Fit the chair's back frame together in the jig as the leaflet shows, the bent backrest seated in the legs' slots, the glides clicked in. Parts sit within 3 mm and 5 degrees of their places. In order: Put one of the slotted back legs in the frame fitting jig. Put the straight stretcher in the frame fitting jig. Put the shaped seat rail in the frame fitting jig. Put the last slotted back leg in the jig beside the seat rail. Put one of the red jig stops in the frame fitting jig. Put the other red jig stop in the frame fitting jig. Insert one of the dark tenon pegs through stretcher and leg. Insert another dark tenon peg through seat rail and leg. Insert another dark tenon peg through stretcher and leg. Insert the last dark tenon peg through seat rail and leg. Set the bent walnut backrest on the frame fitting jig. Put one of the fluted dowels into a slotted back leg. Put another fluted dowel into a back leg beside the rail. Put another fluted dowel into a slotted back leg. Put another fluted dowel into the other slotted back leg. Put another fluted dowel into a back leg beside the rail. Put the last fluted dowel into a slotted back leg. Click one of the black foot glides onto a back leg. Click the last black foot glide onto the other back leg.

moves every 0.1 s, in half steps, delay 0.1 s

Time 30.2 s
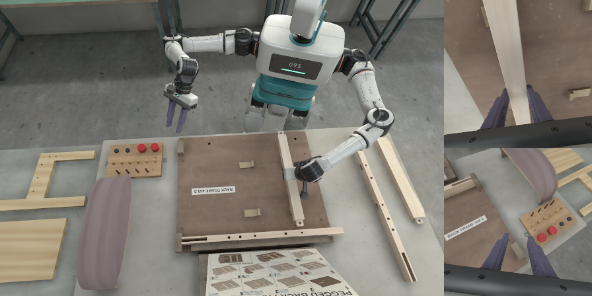C562 R454716392471587459419500559043e450688484 L579761359498594534400500494040e642684377

hold
hold
L504516501
L508532499
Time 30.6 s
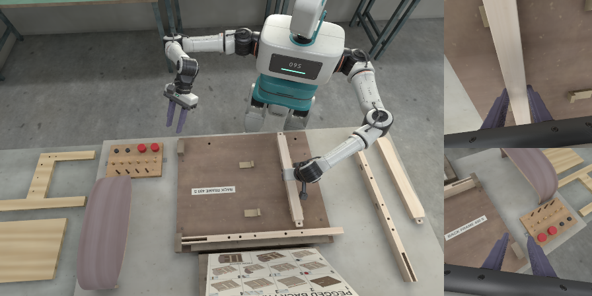C562 R454716392471587459419500559043e450688484 L579763359498594534400500494040e642684377

L511532495
L510520489
L506508485
L502502482
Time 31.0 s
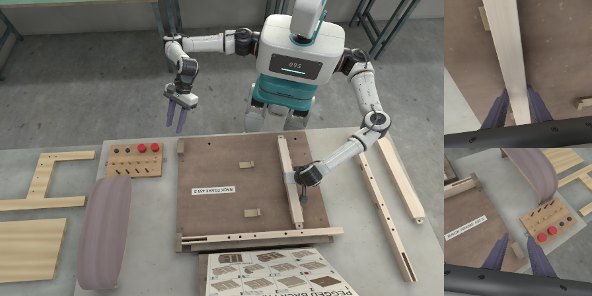C562 R454716392471587459419500559043e450688484 L581768357498594534400500494040e642687377

L503502476
L502502472498500502500
L502500470
L502500472
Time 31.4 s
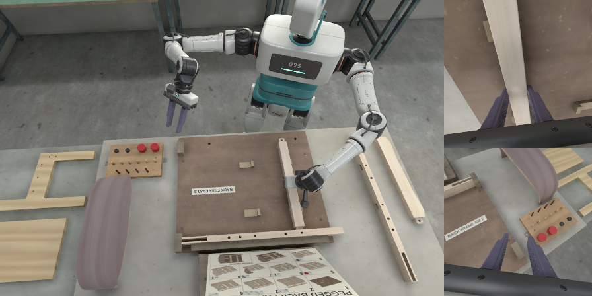C562 R454716392471587459419500559043e450688484 L581768352497594535400499494040e638689377

L502500482
L501500492
hold
hold
L500498498500500500500
L500500500500500500514
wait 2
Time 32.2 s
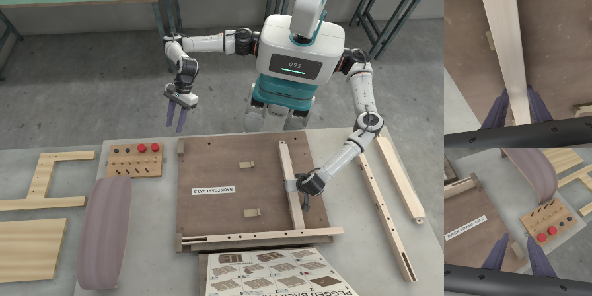C562 R454716392471587459419500559043e450688484 L581769350497594535400499494040e637689377

hold
hold
hold
L500494500
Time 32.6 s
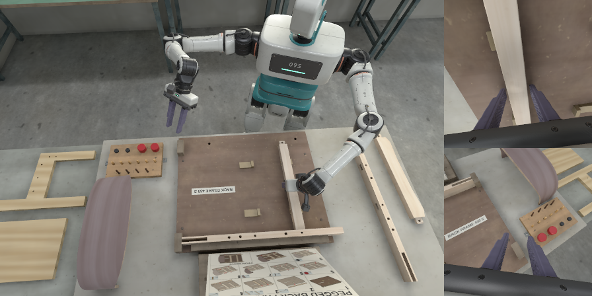C562 R454716392471587459419500559043e450688484 L581769350497594534400499494054e637689377

L500476500
L504454503
L520442503
L544444506500500500522
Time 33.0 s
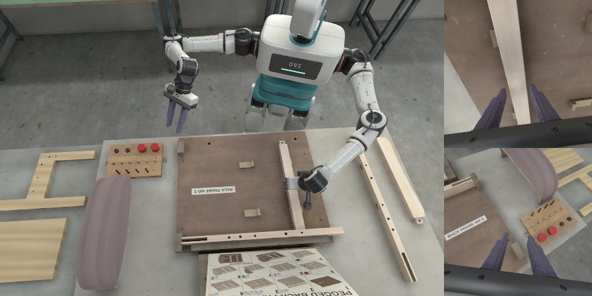C562 R454716392471587459419500559043e450688484 L582762350497594534400499495054e638686377

L580462509
L609482512
L623492514502498500500
L625496515
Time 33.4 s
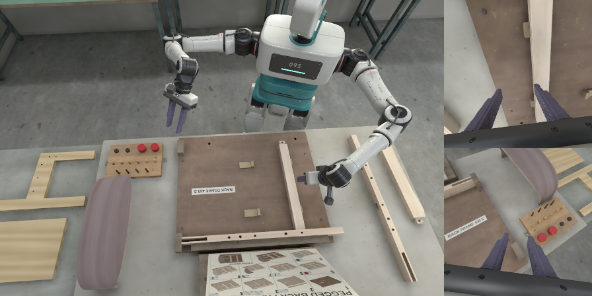C562 R454716392471587459419500559043e450688484 L601755352497594534400499494076e656681378

L625498515e598490535
L625498515500498498500
L625500515
L625502513
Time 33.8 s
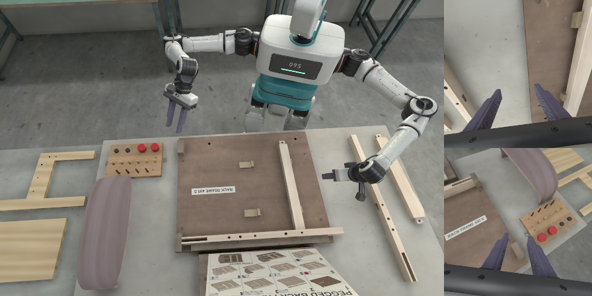C562 R454716392471587459419500559043e450688484 L629754355497594534400499492076e679679386

L625502513
L625502515502498498500
L625504515
L623506512
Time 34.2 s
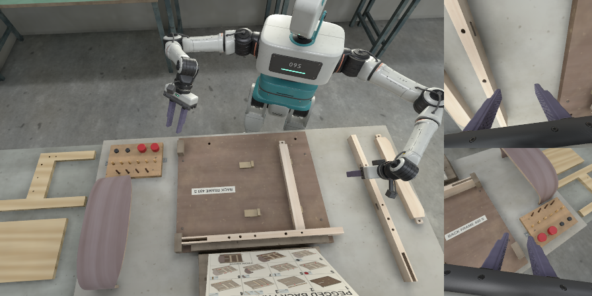C562 R454716392471587459419500559043e450688484 L656755358496594534400499491076e696681397

L623508512500500498500e544502552
L625510513500498498500
L623512514
L623516514
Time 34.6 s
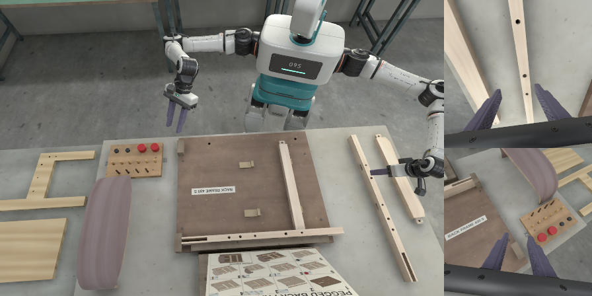C562 R454716392471587459419500559043e450688484 L687757361496594535400499490076e707683411

L618520512498500498500
L605524512498498498500
L576528508
L546526504
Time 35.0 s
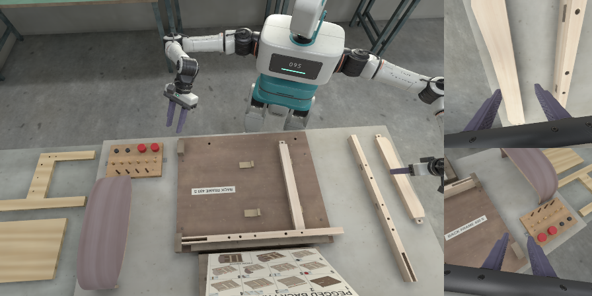C562 R454716392471587459419500559043e450688484 L708761364496594534401499489076e710685415

L520516501
hold
hold
hold
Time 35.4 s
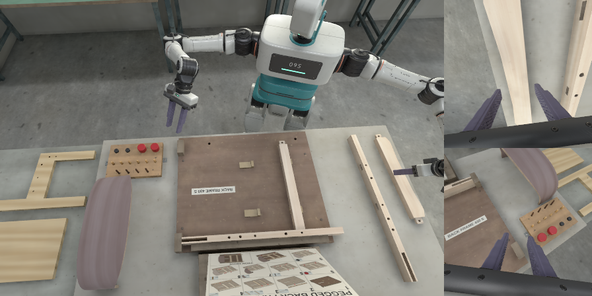C562 R454716392471587459419500559043e450688484 L712764364496594534401500489076e710686415

hold
L500518500
L498538500
L498546502
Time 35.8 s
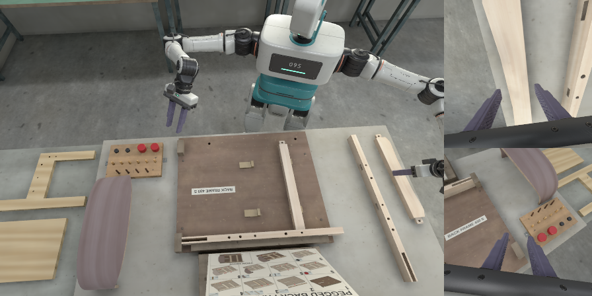C562 R454716392471587459419500559043e450688484 L712767364496594534401500489076e710686415

L498544500
L498534500
L500524500
L500512500
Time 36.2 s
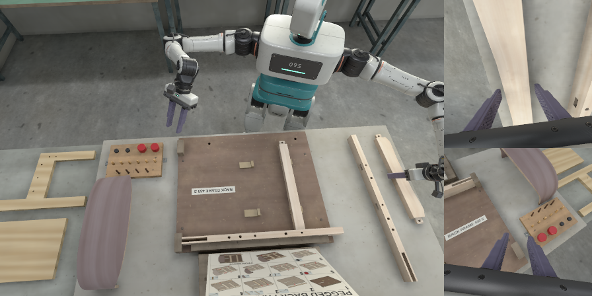C562 R454716392471587459419500559043e450688484 L712775364496594534401500489076e709688412

hold
L500500500
L500500500500500500460
L500500500500500500460
L500500500500500500460
hold
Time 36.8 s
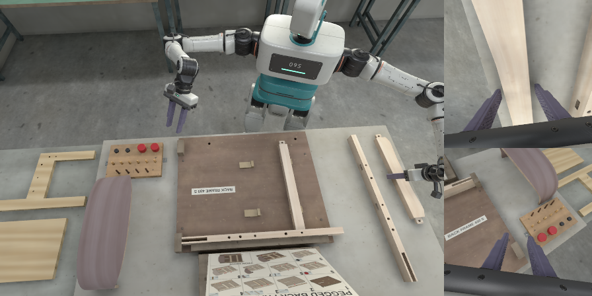C562 R454716392471587459419500559043e450688484 L712776364496594534401500489076e709688412

L500500500500500500460
L500500500500500500490
L500500500500500500490
L500500500500500500490
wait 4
L500478500
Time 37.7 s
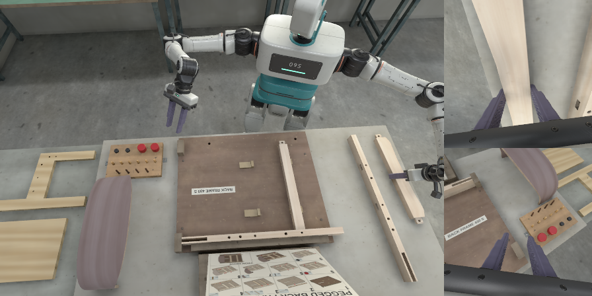C562 R454716392471587459419500559043e450688484 L712776364496594534401500489054e709688412

L494454499500504500500
L474436499500514500500
L452430500500526500500e501482506
L436438500500534500500e500482500
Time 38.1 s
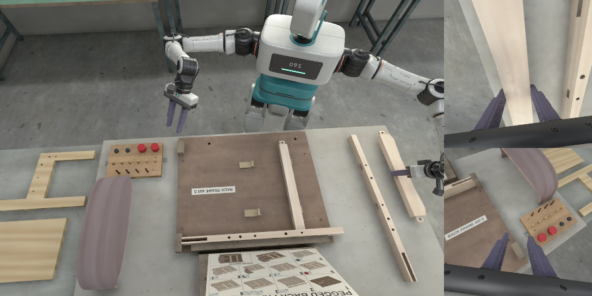C562 R454716392471587459419500559043e450688484 L706764364500594534400500500054e710685415

L428454498502536500500e493484491
L424464498502538500500
L424468498502540502500
L424472498500540502500
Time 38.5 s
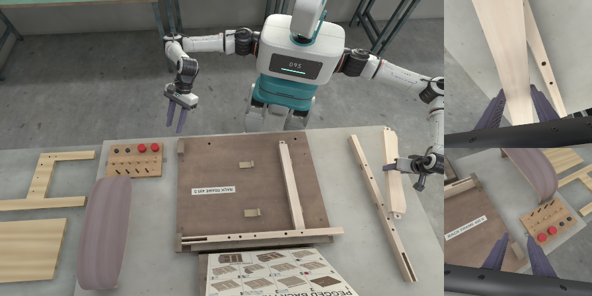C562 R454716392471587459419500559043e450688484 L692757364509594533403501526054e709683413

L424474498500538500500
L424476498502538500500
L424478496502538502500
L424480496500538502500
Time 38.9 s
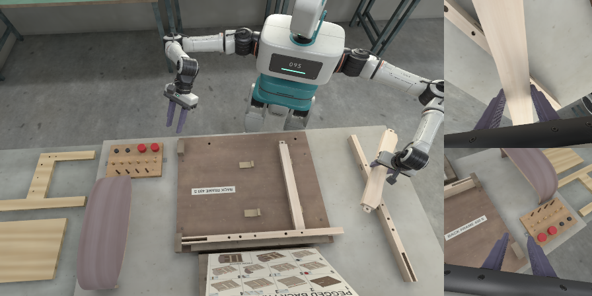C562 R454716392471587459419500559043e450688484 L676752363519594529416500554054e705681407

L424480496500540500500e465480463
L424480496500540500500e461476463
L424482496500538500500
L424484496500538500500
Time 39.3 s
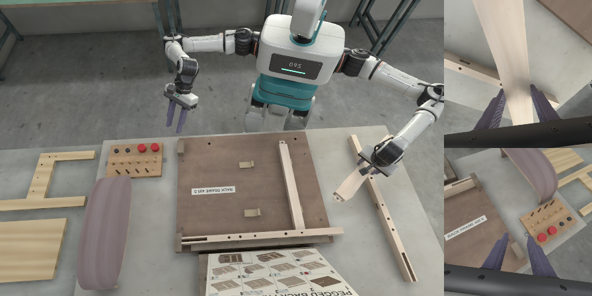C562 R454716392471587459419500559043e450688484 L659748362526594522436500577054e697677399

L424484496500540500500
L422484496500540502500
L422486496500538502500
L422488496500538500500
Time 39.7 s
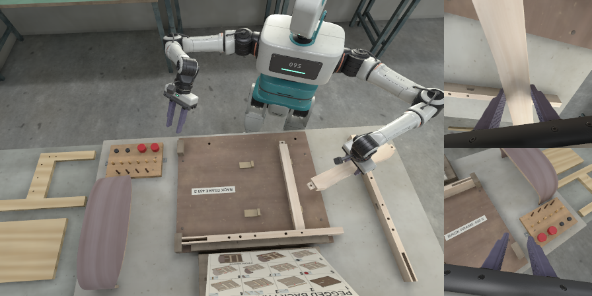C562 R454716392471587459419500559043e450688484 L640745361532594512465500594054e684674389

L422488496500540500500
L422488496500540500500
L422488494500538500500e437486475
L422490494500538500500e436484479
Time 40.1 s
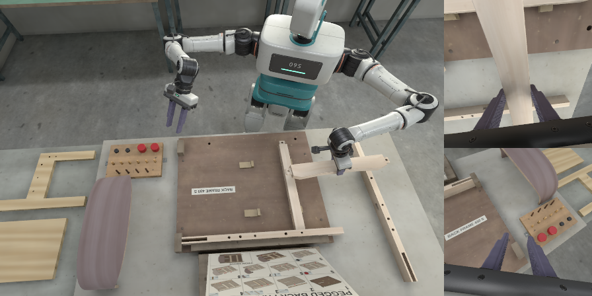C562 R454716392471587459419500559043e450688484 L623743360534594502495500600054e670671383

L422490494500538500500e440486484
L422492496500538500500
L420492495500540502500
L420494495500540502500
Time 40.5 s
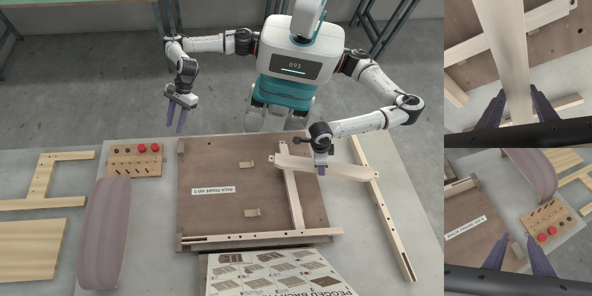C562 R454716392471587459419500559043e450688484 L607741359534594493522500598054e659669380

L420494495500538500500
L420496495500538500500
L420498495500540500500
L420500495498540502500
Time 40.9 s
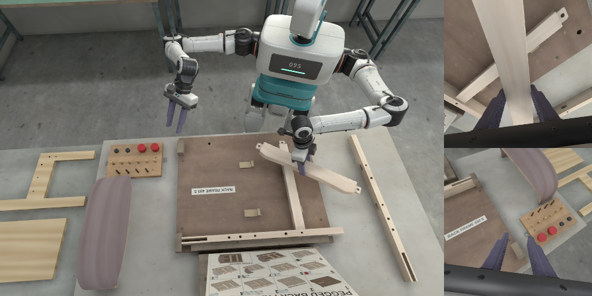C562 R454716392471587459419500559043e450688484 L587741358529594482554499584054e642669379

L420500495498538502500
L420502495500538500500
L418504497500540500500
L418506497498540502500
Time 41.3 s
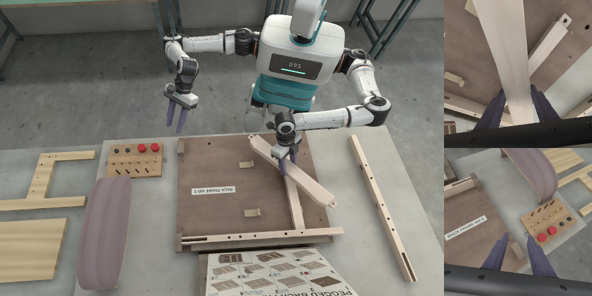C562 R454716392471587459419500559043e450688484 L572742357524594476574499567054e632670379

L418508497500538502500
L420512497500538500500
L418516497498540500500
L418524497498540502500
